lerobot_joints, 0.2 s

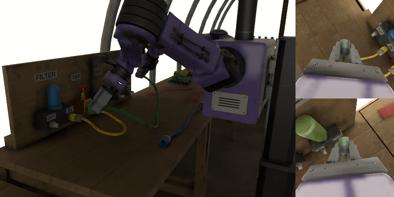R joints 110 53 70 106 -95 -85 -77, 619 -265 177, 61 -21 -77, -33 -95 0, 29. L joints 152 58 30 137 -74 -106 -26, 435 334 176, 38 51 -77, 80 -60 -1, 29. Torso joints 720. Base. Camera -117 974 432, 47 -84 -26, -87 -49 1
{"right_j1.pos": 109.6, "right_j2.pos": 52.8, "right_j3.pos": 70.2, "right_j4.pos": 106.0, "right_j5.pos": -94.5, "right_j6.pos": -84.9, "right_j7.pos": -76.7, "right_grip.pos": 31, "left_j1.pos": 151.6, "left_j2.pos": 58.1, "left_j3.pos": 30.5, "left_j4.pos": 136.8, "left_j5.pos": -74.1, "left_j6.pos": -105.8, "left_j7.pos": -26.4, "left_grip.pos": 31, "t1.pos": 719.6, "forward.pos": 0.0, "left.pos": 0.0, "turn_left.pos": 0.0}

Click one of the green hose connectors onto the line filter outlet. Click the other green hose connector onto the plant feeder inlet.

{"right_j1.pos": 108.6, "right_j2.pos": 50.7, "right_j3.pos": 71.7, "right_j4.pos": 108.3, "right_j5.pos": -95.5, "right_j6.pos": -81.3, "right_j7.pos": -81.5, "right_grip.pos": 20, "left_j1.pos": 145.7, "left_j2.pos": 65.9, "left_j3.pos": 34.8, "left_j4.pos": 131.5, "left_j5.pos": -90.1, "left_j6.pos": -92.0, "left_j7.pos": -55.8, "left_grip.pos": 20, "t1.pos": 720.0, "forward.pos": -0.1, "left.pos": 0.0, "turn_left.pos": 0.0}
